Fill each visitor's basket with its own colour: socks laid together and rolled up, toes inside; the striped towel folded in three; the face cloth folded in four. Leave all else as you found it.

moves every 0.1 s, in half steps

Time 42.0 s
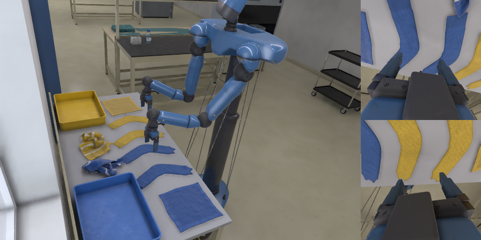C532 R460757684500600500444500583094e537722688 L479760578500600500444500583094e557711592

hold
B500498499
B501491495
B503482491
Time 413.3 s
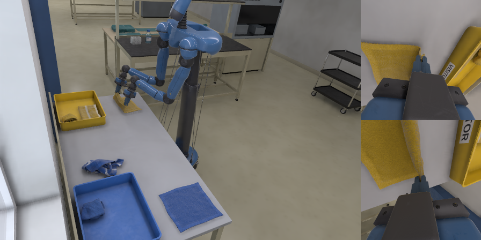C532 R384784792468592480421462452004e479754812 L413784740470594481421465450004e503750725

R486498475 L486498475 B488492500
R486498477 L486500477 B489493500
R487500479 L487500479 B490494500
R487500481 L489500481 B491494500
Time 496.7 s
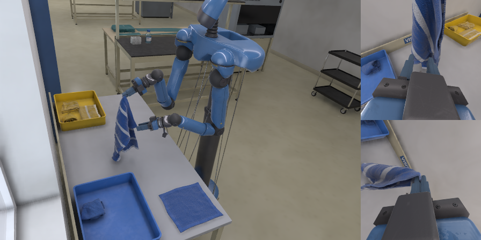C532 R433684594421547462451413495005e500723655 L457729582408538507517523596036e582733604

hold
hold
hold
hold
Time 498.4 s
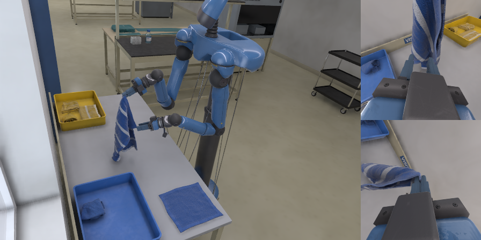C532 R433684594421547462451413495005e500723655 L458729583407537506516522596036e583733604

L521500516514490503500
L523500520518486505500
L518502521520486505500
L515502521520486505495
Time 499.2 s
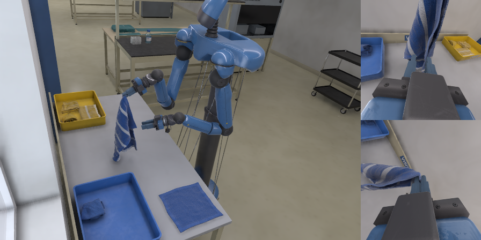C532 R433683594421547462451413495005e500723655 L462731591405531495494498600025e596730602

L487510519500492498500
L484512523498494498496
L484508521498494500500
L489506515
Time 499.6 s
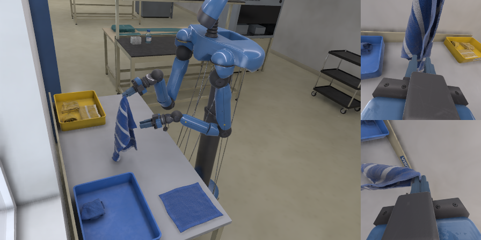C532 R433683594421547462451413495005e500723655 L459733595406531490489499599021e593731598

L495502510500498500500
hold
hold
L500500500
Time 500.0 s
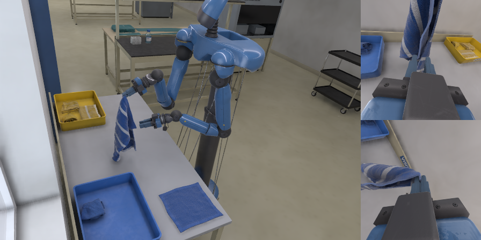C532 R433683594421547462451413495005e500723655 L458733596406531489488499599021e592731597

hold
hold
hold
hold
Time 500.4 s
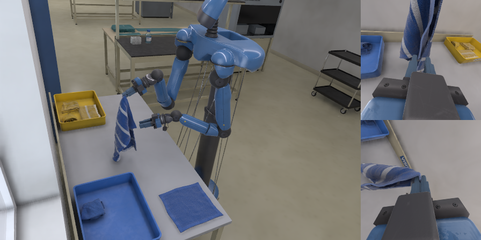C532 R433684594421547462451413495005e500723655 L458733596406531489488499599021e592731597

hold
hold
hold
hold
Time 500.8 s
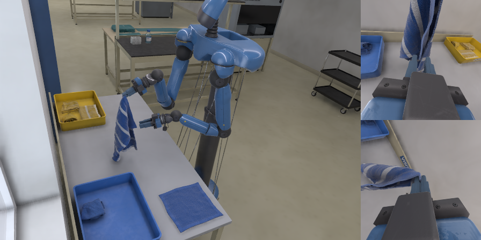C532 R433683594421547462451413495005e500723655 L458733596406531489488499599021e592731597

hold
hold
hold
hold
hold
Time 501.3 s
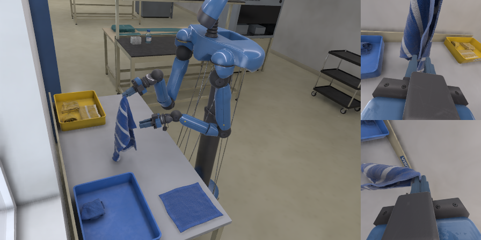C532 R433683594421547462451413495005e500723655 L458733596406531489488499599021e592731597

hold
hold
hold
L496502498
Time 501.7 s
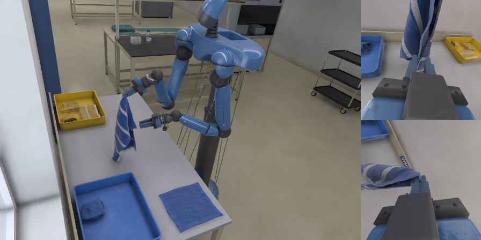C532 R433683594421547462451413495005e500723655 L458733596406531489488499599021e592731597

L490504495
L484504493
L478506492
L476506492
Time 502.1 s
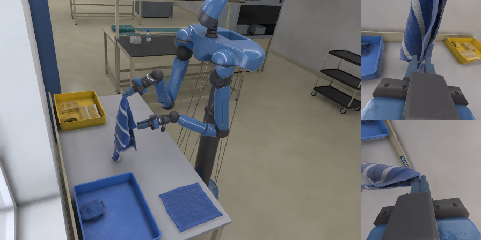C532 R433683594421547462451413495005e500723655 L454735594406531489488499599021e589732598

L476508494500500500497
L476508496
L478508498
L482504501
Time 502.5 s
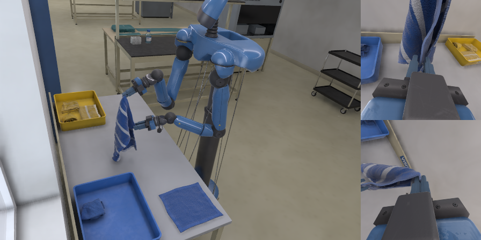C532 R433683594421547462451413495005e500723655 L449736593406531489488499599018e584733599

L488504501
L494502500
hold
hold
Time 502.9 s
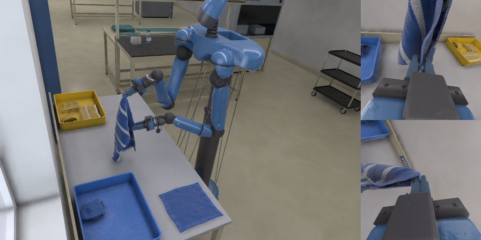C532 R433683594421547462451413495005e500723655 L448737593406531489488499599018e582734599

hold
hold
hold
L500498502
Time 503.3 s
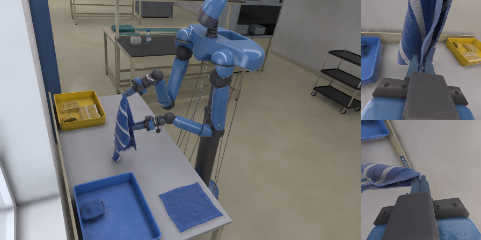C532 R433683594421547462451413495005e500723655 L448737593406531489488499599018e582734599

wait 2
L502500500
hold
L500500500500500500481
hold
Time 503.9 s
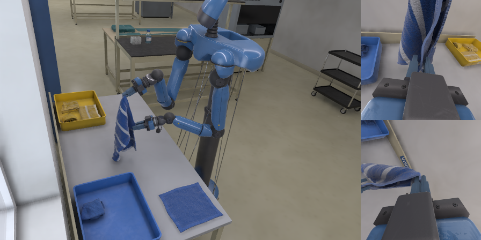C532 R433683594421547462451413495005e500723655 L448737594406531489488499599018e582733599

hold
hold
hold
hold
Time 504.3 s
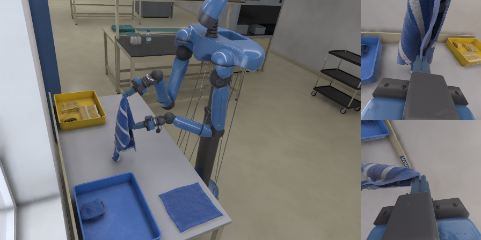C532 R433683594421547462451413495005e500723655 L448737594406531489488499599003e582734599

hold
hold
hold
hold
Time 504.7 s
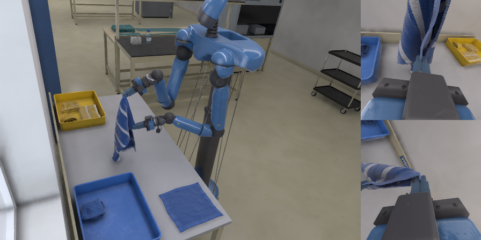C532 R433683594421547462451413495005e500723655 L448737594406531489488499599003e582734599

hold
R498496504500500502500 L502496494494500498500
R494494506500500504500 L501492486488502497500
R487494509500500504500 L500486476482504495500
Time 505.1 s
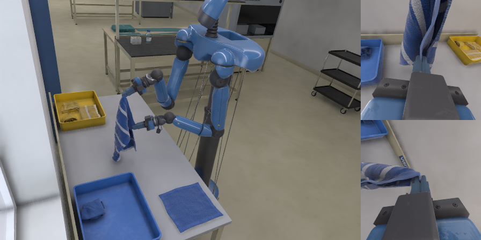C532 R432683595420546462452412495005e500723656 L448736591406532488490505599003e582734599

R483492513500498506500 L500482470476504494500
R481492513502498506500 L500480468475502492500
R481492513502500506500 L498478470475502492500
R483490513502500506500 L496476470474504494500
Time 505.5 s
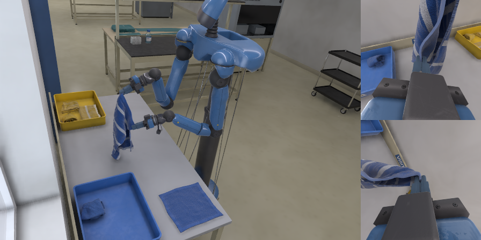C532 R428681598419543461455411494005e498723657 L448731585408535484493524597003e579734599

R483492513502498506500 L496476470474504494500
R483492513 L496474470475502492500
R481492513500498506500 L494472473475502492500
R481492513502498506500 L492472475475504492500
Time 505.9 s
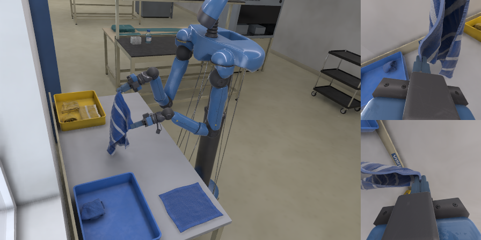C532 R424680600418541460459409492005e496723659 L447726578409537480497542590003e574734599

R481494513502498506500 L490470475474504494500
R481492515502500506500 L490468475474504494500
R481494513502500504500 L490466475475504492500
R481494513502498504500 L488462475475504492500
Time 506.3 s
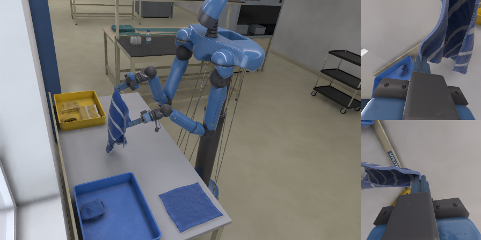C532 R420679603417539460461408491005e494724660 L445720573410537476502557582003e567735599

R479494513502498506500 L488460475476504494500
R479494513502498506500 L486460475476502494500
R479496513 L486458477474502494500
R481496513500500506500 L485458479475504492500
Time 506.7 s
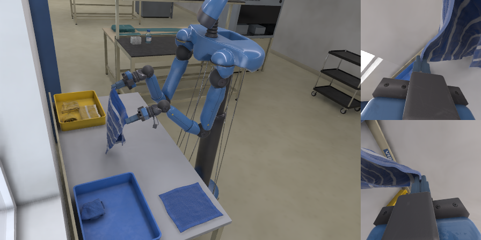C532 R415678606416536460465407490005e492724662 L441710567412537471508573568003e559734597

R481494513502500506500 L485456481475504492500
R483494511502498506500 L483456483474504494500
R481496511 L483456485474504494500
R483496511502498504500 L483456487475504492500
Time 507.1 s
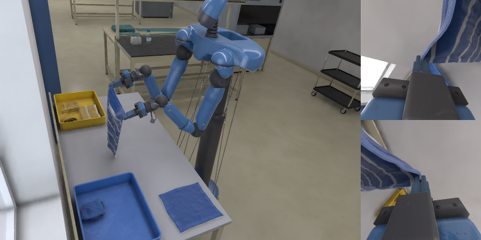C532 R411677608415534459468406489005e491724664 L438700563413536467514584553003e549732595

R483496511 L483452487475504492500
R483496511 L483452489476504494500
R481496511500500504500 L483452489476504494500
R483496511 L483450491474504494500
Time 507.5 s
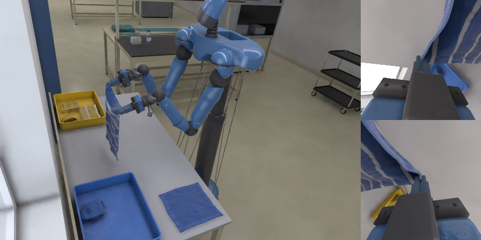C532 R407676610415532459470405488005e489724665 L434690561414534463521591536003e539729593

R483498509502500504500 L483448491475502492500
R483496509 L480448493475502492500
R485496509 L480448495476504494500
R487498507500498502500 L484458495480504495500
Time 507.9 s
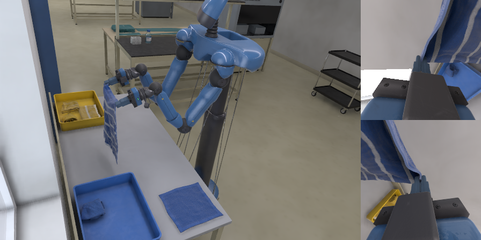C532 R404676612414531459471405487005e488723666 L430680559414532459526595520003e528725592

R492498505 L490470497486502497500
R496498504 L496482500492502499500
hold
hold
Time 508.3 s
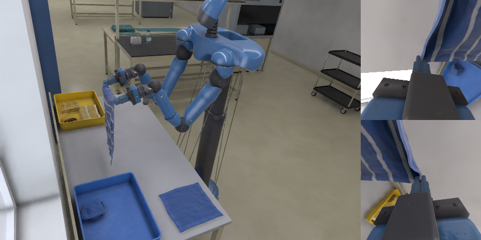C532 R402676613414531458472405487005e487723667 L428676559414531459527595513003e524723591

hold
hold
hold
hold
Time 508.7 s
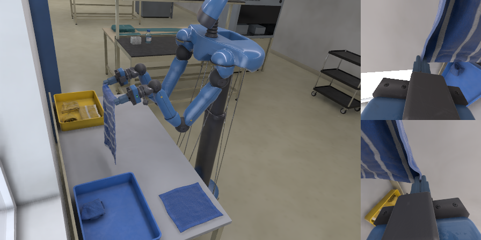C532 R402676613414531459472405487005e487723667 L428676559414530459527595514003e524723591

hold
hold
hold
hold
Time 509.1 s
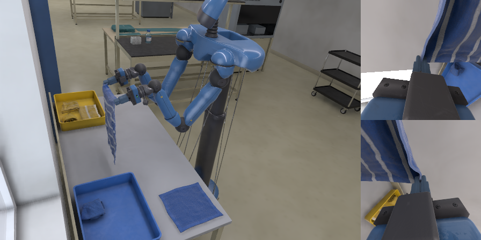C532 R402676613414531458472405487005e487723667 L428676559414530459527595514003e525723591

hold
hold
hold
hold
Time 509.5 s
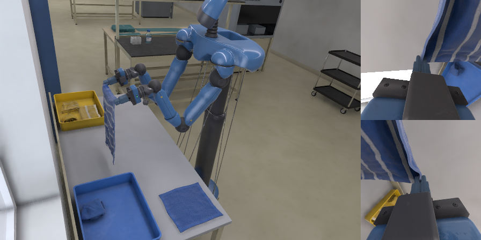C532 R402676613414531458472405487005e487723667 L428676559414531459527595514003e525723591

hold
hold
hold
hold
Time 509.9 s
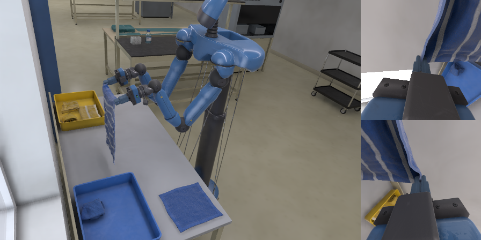C532 R402676613414531458472405487005e487723667 L428676559414531459527595514003e525723591

hold
hold
hold
hold
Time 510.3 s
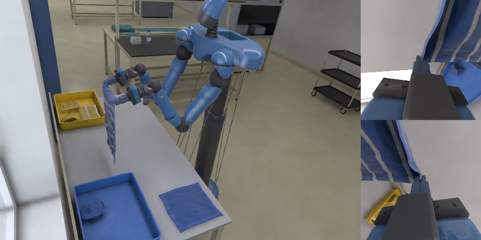C532 R402676613414531458472405487005e487723667 L428676559414531459527595514003e525723591

hold
hold
hold
hold
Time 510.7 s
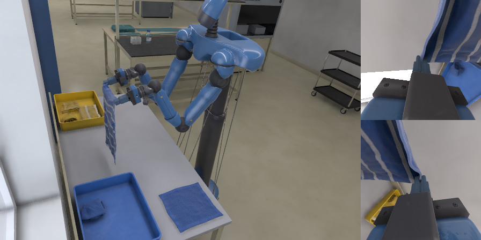C532 R402676613414531458472405487005e487723667 L428676559414531459527595514003e525723591

hold
hold
hold
hold
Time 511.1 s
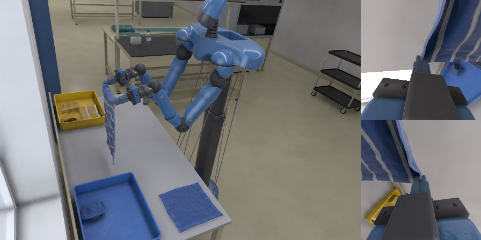C532 R402676613414531458472405487005e487723667 L428676559414531459527595514003e525723591

hold
hold
hold
hold
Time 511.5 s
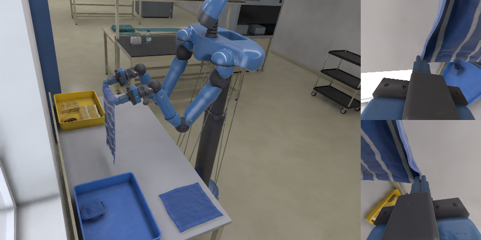C532 R402676613414531458472405487005e487723667 L428676559414531459527595514003e525723591

hold
hold
hold
hold
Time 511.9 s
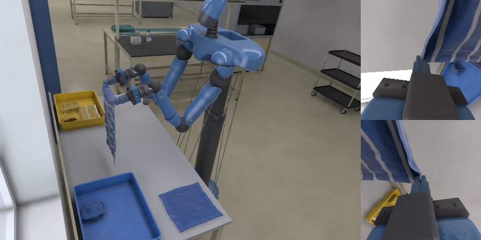C532 R402676613414531458472405487005e487723667 L428676559414531459527595514003e525723591

hold
hold
R502514500502500500500 L500514500500500498500
R502532500502500496500 L502532500500500494500
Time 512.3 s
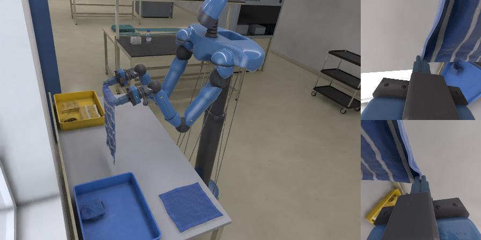C532 R402678613415532459471405486005e488724667 L428678559415532459529595514003e525723591

R504548502504500494500 L506548502503500492500
R508560505505500492500 L508558505505500492500
R512562505505500490500 L510564505505500490500
R514560505505500490500 L514560505505500488500
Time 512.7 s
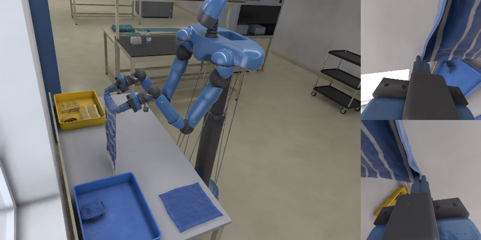C532 R404691613417538460465408483005e493727672 L430691560417539460535592517003e531727592

R517558509507500488500 L517556509505500488500
R523554512507500486500 L523554512505500486500
R533550516507500484500 L533552516507500484500
R541548519507500484500 L541548519507500484500
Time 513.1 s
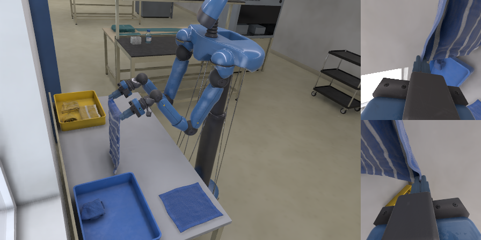C532 R410703616421548462456413479005e498730676 L436703563422549462544587521003e538729594

R547546521507500484500 L546546523507500484500
R550546524509500485500 L550546524507500484500
R548546524509500485500 L548546524507500484500
R546548523507500484500 L547546521507500484500
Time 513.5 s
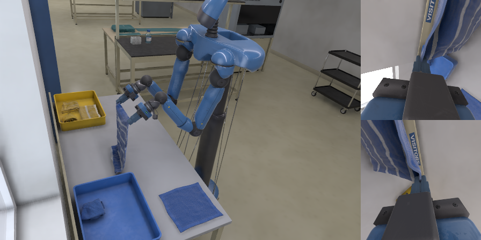C532 R421713621427559465447419474005e505732681 L447713568428559465553581526003e547732596

R545548521507500484500 L545548521507500484500
R543548519507500486500 L543548521507500486500
R541548519507500486500 L541548521507500486500
R543548521507500484500 L541548519507500486500
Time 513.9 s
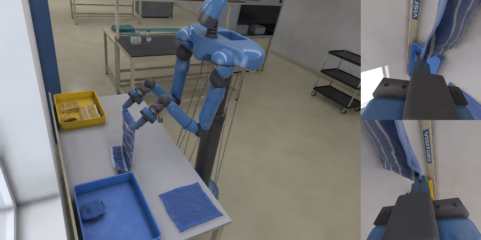C532 R430724626434568469439427470005e512734687 L456724572434568468561573530003e556734597

R543548521505500484500 L543546519507500486500
R541546519505500486500 L543546521507500486500
R541546519507500486500 L543548521507500486500
R543546521507500486500 L543548521507500486500
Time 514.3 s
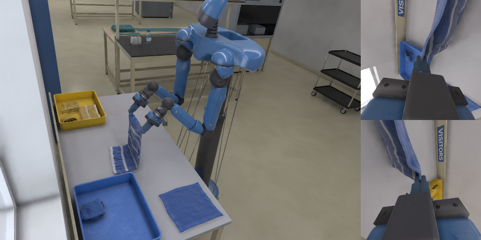C532 R438733630440575471433434468005e519735694 L464733576440575471567567533003e565734598

R545546521507500486500 L543546521507500486500
R545546521507500486500 L543544521505500486500
R543546521507500484500 L545544521507500486500
R545546521507500484500 L545546521507500484500
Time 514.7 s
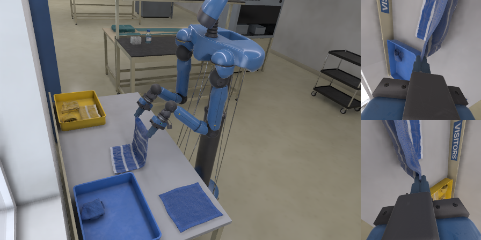C532 R449744635449583476426444464005e525734701 L475744582449582475574557536003e574734599

R545544521507500484500 L545546521507500484500
R545544521507500484500 L545544521507500484500
R545544521507500484500 L545542521507500484500
R547544521507500484500 L547544521507500484500
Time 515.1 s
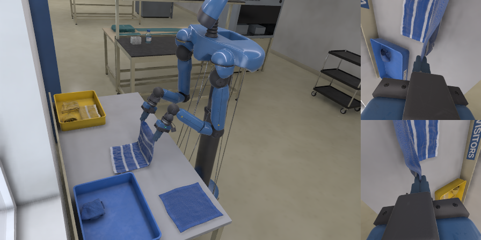C532 R459754640459589480420454462005e530733707 L484754586459589479580546539003e581734599

R547542521507500484500 L546544523509500485500
R546542523507500484500 L546542523509500485500
R546542523507500484500 L547542521507500484500
R549542522507500484500 L547540521507500484500
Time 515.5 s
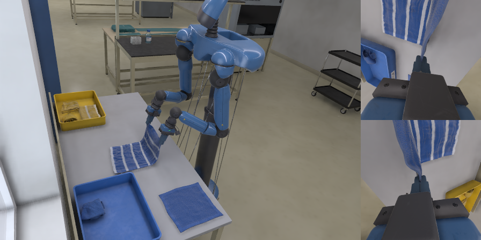C532 R467762644467593484416464460005e534732713 L494762591468593484584536541003e589732598

R549540522507500484500 L546540523507500484500
R546540523507500484500 L548540524507500484500
R548538524507500484500 L548540524507500486500
R549536522507500484500 L547538521507500486500
